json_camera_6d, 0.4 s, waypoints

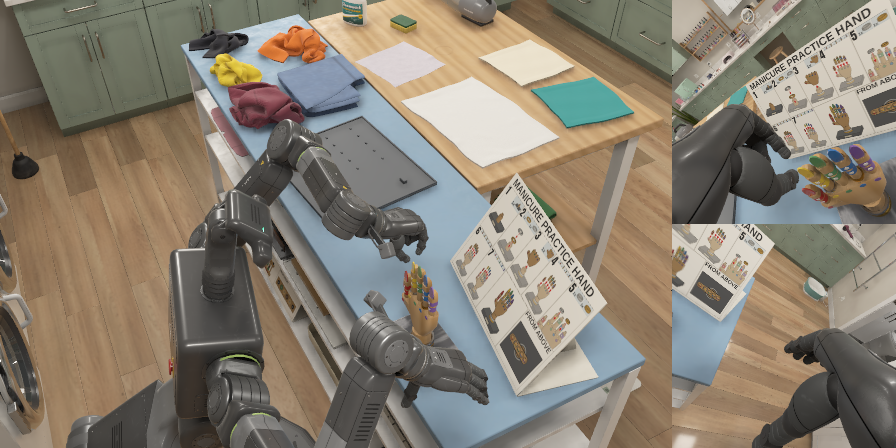R 173 279 1120, 6 73 68, 97 -20 14, 96, tips 15 -12 123, 21 106 124, 4 106 125, -13 107 122, -28 104 102. L 158 62 1407, 23 64 74, -83 52 -19, 6, tips 14 -32 124, 15 -62 125, 6 -44 68, -10 -43 60, -22 -40 55. Base. Camera 1296, -5 -73 -68
{"right": {"position": [0.173, 0.279, 1.120], "rotation": [-0.237, -0.653, 0.719, 0.970, -0.202, 0.136], "gripper": 0.096, "thumb": [0.015, -0.012, 0.123], "index": [0.021, 0.106, 0.124], "middle": [0.004, 0.106, 0.125], "ring": [-0.013, 0.107, 0.122], "little": [-0.028, 0.104, 0.102]}, "left": {"position": [0.158, 0.062, 1.407], "rotation": [0.506, 0.566, -0.651, -0.830, 0.524, -0.189], "gripper": 0.006, "thumb": [0.014, -0.032, 0.124], "index": [0.015, -0.062, 0.125], "middle": [0.006, -0.044, 0.068], "ring": [-0.010, -0.043, 0.060], "little": [-0.022, -0.040, 0.055]}, "base": [0.000, 0.000, 0.000]}

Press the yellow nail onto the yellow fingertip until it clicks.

{"right": {"position": [0.173, 0.279, 1.120], "rotation": [-0.237, -0.654, 0.719, 0.970, -0.201, 0.136], "gripper": 0.096, "thumb": [0.015, -0.012, 0.123], "index": [0.021, 0.106, 0.124], "middle": [0.004, 0.106, 0.125], "ring": [-0.013, 0.107, 0.122], "little": [-0.028, 0.104, 0.102]}, "left": {"position": [0.126, -0.011, 1.420], "rotation": [0.506, 0.566, -0.651, -0.830, 0.524, -0.189], "gripper": 0.024, "thumb": [0.015, -0.020, 0.124], "index": [0.015, -0.073, 0.125], "middle": [0.006, -0.044, 0.073], "ring": [-0.010, -0.040, 0.066], "little": [-0.021, -0.039, 0.057]}, "base": [0.000, 0.000, 0.000]}
